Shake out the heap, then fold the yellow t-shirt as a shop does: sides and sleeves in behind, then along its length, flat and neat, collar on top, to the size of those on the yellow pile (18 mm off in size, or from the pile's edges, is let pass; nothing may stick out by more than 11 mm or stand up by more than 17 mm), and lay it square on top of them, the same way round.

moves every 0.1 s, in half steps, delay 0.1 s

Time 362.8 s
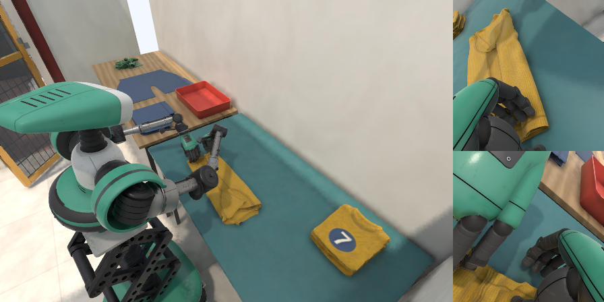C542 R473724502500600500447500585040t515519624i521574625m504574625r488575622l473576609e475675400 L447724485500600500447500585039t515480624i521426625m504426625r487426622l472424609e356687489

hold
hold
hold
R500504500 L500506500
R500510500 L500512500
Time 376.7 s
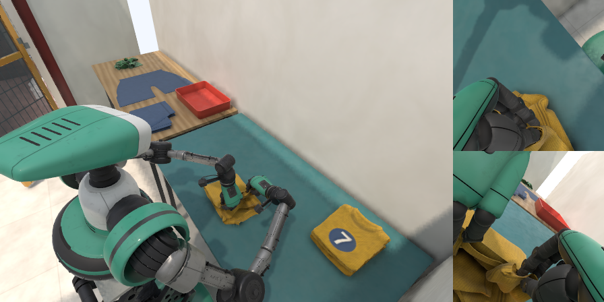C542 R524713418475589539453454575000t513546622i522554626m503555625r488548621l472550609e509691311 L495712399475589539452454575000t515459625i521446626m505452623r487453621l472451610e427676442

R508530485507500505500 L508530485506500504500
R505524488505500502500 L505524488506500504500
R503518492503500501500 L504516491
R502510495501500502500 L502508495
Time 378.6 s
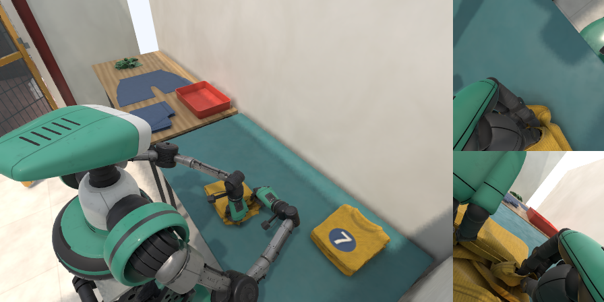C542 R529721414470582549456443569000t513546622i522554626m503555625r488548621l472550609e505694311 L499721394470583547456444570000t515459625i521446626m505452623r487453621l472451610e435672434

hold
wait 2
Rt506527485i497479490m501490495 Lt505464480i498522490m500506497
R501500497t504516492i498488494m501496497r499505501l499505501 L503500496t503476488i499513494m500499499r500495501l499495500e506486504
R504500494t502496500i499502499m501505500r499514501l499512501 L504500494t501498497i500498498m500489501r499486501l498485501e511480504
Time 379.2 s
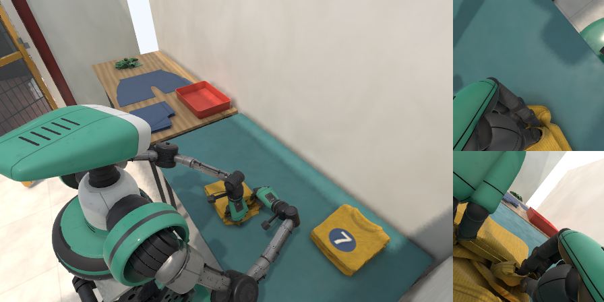C542 R529721414470582549456443569000t513545622i522554626m503555625r488548621l472550609e505694312 L499721394470583547456444570000t515459625i522446626m504452623r487453621l472451610e435673434

R504500491t502483502i499512500m500511500r500517500l500514500 L504498491t500513499i499486500m500487501r499483500l500482500e510482502
R506498490t502480503i499512500m500510500 L506496490t500516500i500488499m500484502r501487500l501489500e510484497
R506496490t501484502i499510500r500507500l501506499 L506496490t500516501m500489502r501492500l501494499e510482497
R508496489t500494501i500503500m500502500r500503500l501505500 L507496487t500506501i500498500m500494501l501497499e512482496
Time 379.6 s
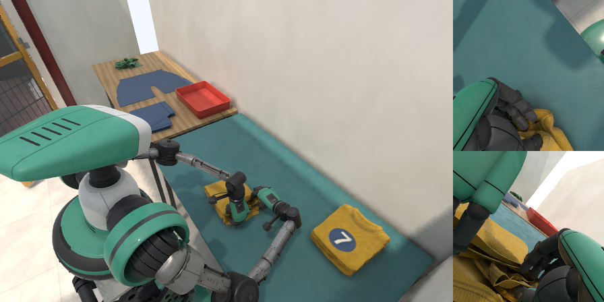C542 R530720412470582549456443569024t515528624i521566625m504566625r487566622l472565609e505694310 L501720392470583547456444570023t515472624i521433625m504435625r488435622l472434610e437668434

R507496487t500499500r500501500 L509496487m500499500e513482494
R511494486t500501500 L510496484t500499500e513482491
R512494483i500499500 L510494484t500499500i500501500e514480488
R511496481 L511496481e515482486
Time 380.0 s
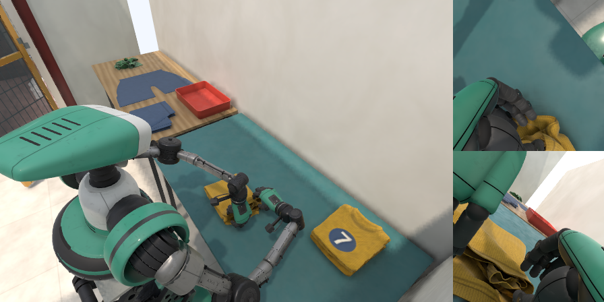C542 R532719410470582549456443569025t515527624i521567625m504567625r487567622l473569609e506693309 L502719389470583547456444570025t515473624i521433626m504433625r487433622l473431609e439665433

R512494479 L514494479e516482483
R513494478 L513494478e515486481
R515492477 L513490478
R513490478 L513488478
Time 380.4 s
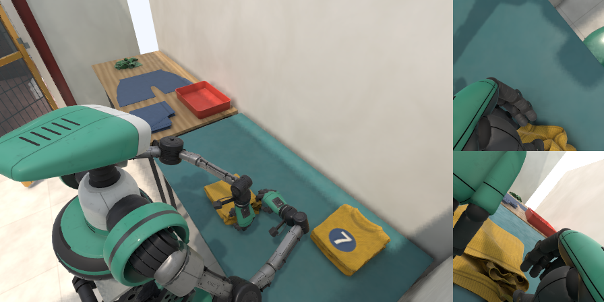C542 R535717405470582549456443569024t515527624i521566625m504567625r487567622l473569609e506692306 L505717385470583547456444570024t515473624i521434626m504433625r487433622l473431609e443662429

R511488481 L513488480
R506492490 L507492487
hold
hold
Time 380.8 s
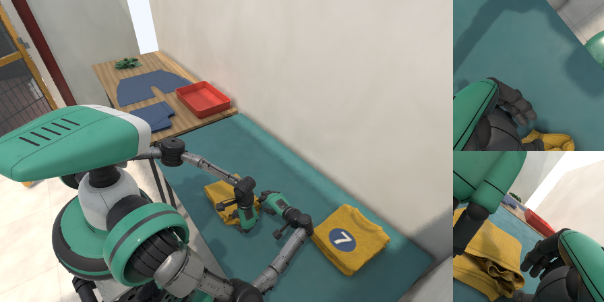C542 R537715402470582549456443569024t515527624i521566625m504567625r487567622l473569609e507691304 L507714381470583547456444570024t515473624i521434626m504433625r487433622l473431609e445660425

hold
R500502500
hold
L501504502
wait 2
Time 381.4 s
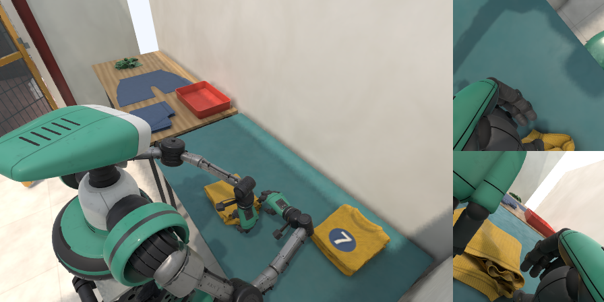C542 R537715402470582549456443569024t515527624i521566625m504567625r487567622l473569609e507691304 L507715381470583547456444570024t515473624i521434626m504433625r487433622l473431609e445660425

hold
R499500498 L496496504496500497500
R496500497497500499500 L493492508491500496500
R494500496495500498500 L491488513487500491500e479496544
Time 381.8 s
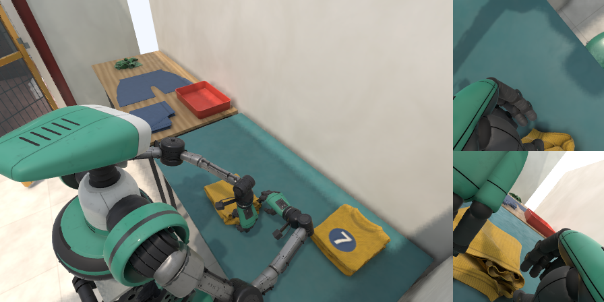C542 R537715401470582548456443569024t515527624i521566625m504567625r487567622l473569609e507691304 L507714382471584546455446571024t515473624i521434626m504433625r487433622l473431609e444660426

R494500496494500496500 L487486518483500488500e471496555
R493498495494500496500 L483484524479500486500
R493498495493500495500 L480486528474500484500
R492500493493500495500 L478492531473500482500
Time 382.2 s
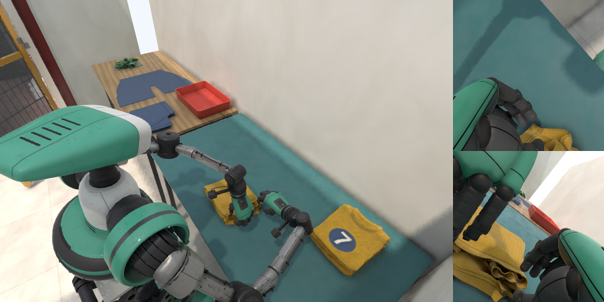C542 R535715400472586544454448572024t515527624i521566625m504567625r487567622l473569609e508690301 L504711386481593531450464579024t515473624i521434626m504433625r487433622l473431609e435662441

R493500495494500496500 L475496535474498484500
R493500495494500496500 L475500535474498484500
R493502495494500496500 L477502534473500482500
R491502496494500496500e505488488 L477502534473500482500
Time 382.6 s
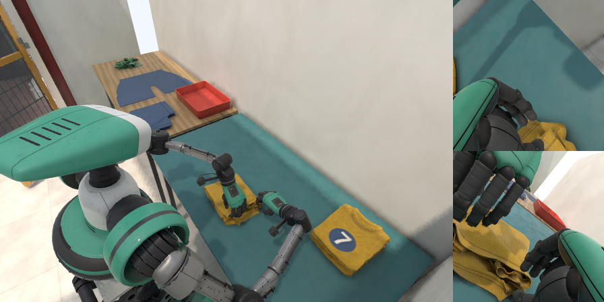C542 R534714399475588540453453574024t515527624i521566625m504567625r487567622l473569609e508689300 L500710392492599514447484583024t515473624i521434626m504433625r487433622l473431609e424667450

R494502496494500496500 L476504537474500484500
R494500496 L476506537472500485500
R494502496496500497500 L473508536471500483500
R494502496494500496500 L474508538473500482500
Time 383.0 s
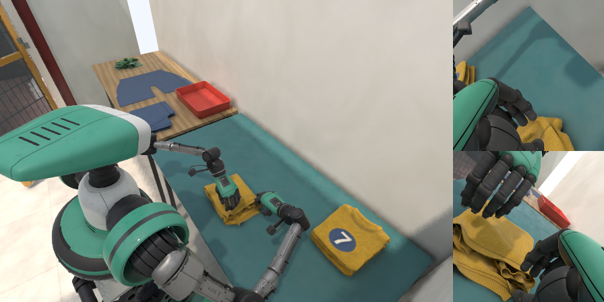C542 R533714398477590537452456576024t515527624i521566625m504567625r487567622l473569609e509687298 L495710399504600492447509584024t515473624i521434626m504433625r487433622l473431609e408674456

R494500496494500496500 L474508538474500484500
R496500497496500496500 L477508534478500487500
R496502497496500497500 L480508528483500488500
R497502499497500499500 L486508521487498491500
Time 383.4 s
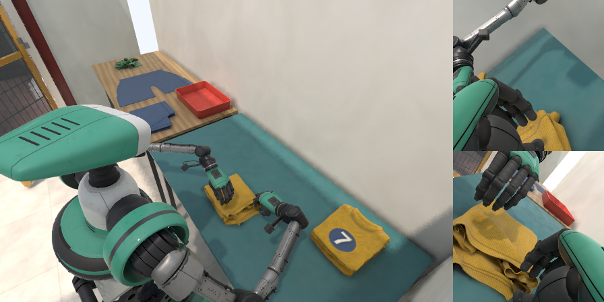C542 R532714397479592533451461578024t515527624i521566625m504567625r487567622l473569609e509686296 L491711405516595474449530581024t515473624i521434626m504433625r487433622l473431609e393680458

R500502500497500499500 L489508514490500494500
L495506507494500496500
hold
L500502500
